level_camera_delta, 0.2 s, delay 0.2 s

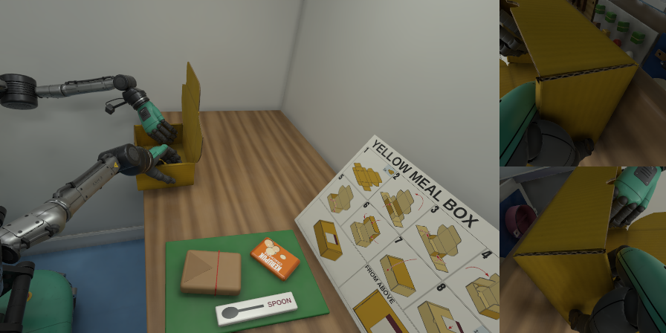R -158 516 633, 58 78 25, -29 -9 95, 20, tips 14 33 123, 21 69 125, 4 67 125, -13 65 122, -27 66 109. L -218 526 852, 59 73 34, -32 -17 93, 4, tips 13 -39 123, 21 -58 124, 5 -57 124, -13 -56 120, -27 -58 109. Base. Camera 1350, 8 58 81, 99 -13 0

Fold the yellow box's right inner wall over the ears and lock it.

R504502497512501505484t504516495i499488497m500489496r501495499l500498500 L500519499500502501496t506470485i499512495m500505498r500501500l500500499 B500500500
